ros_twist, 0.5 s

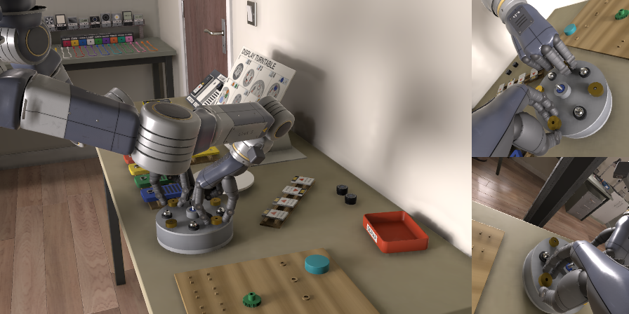R 464 -41 66, 0 0 -100, -97 22 0, 20, tips 15 29 124, 24 65 125, 6 63 125, -10 43 56, -22 42 51. L 380 60 65, 0 0 -100, -97 22 0, 20, tips 15 -29 124, 24 -65 126, 6 -64 125, -10 -43 56, -22 -42 51. Base. Camera 344 -1062 596, 15 92 -36, 99 -17 -2

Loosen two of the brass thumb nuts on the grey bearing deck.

right_twist: {linear: {x: 0.001, y: -0.003, z: -0.001}, angular: {x: 0.00, y: 0.00, z: -1.71}}
right_gripper: {position: 0.027}
right_thumb: {thumb_x: 0.000, thumb_y: -0.003, thumb_z: 0.001}
right_index: {index_x: 0.000, index_y: 0.002, index_z: 0.001}
right_middle: {middle_x: 0.000, middle_y: 0.005, middle_z: 0.000}
right_ring: {ring_x: 0.001, ring_y: -0.002, ring_z: 0.006}
right_little: {little_x: -0.001, little_y: -0.002, little_z: 0.006}
left_twist: {linear: {x: 0.001, y: -0.001, z: -0.001}, angular: {x: 0.01, y: 0.02, z: -1.71}}
left_gripper: {position: 0.026}
left_thumb: {thumb_x: 0.000, thumb_y: 0.002, thumb_z: 0.000}
left_index: {index_x: 0.000, index_y: -0.003, index_z: 0.000}
left_middle: {middle_x: 0.000, middle_y: -0.004, middle_z: 0.000}
left_ring: {ring_x: 0.000, ring_y: 0.004, ring_z: 0.008}
left_little: {little_x: -0.001, little_y: 0.001, little_z: 0.007}
cmd_vel: {linear: {x: 0.000, y: 0.000}, angular: {z: 0.000}}
